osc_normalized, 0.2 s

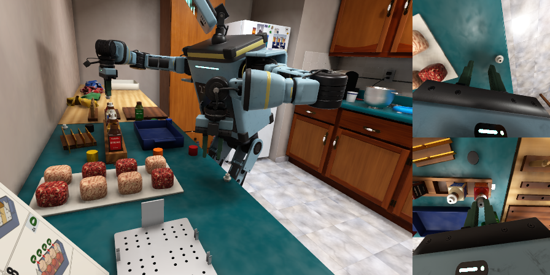R 506 -318 186, 1 -2 -100, 0 -100 2, 14. L 397 361 91, 0 -1 -100, -69 72 0, 34. Base. Camera 852 867 378, -61 -72 -32, -78 62 7

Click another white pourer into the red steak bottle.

[0.000, 0.000, 0.000, 0.000, 0.000, 0.000, 0.85, -0.170, 0.173, -0.083, -0.008, -0.006, 0.016, 0.38, 0.000, 0.000, 0.000]
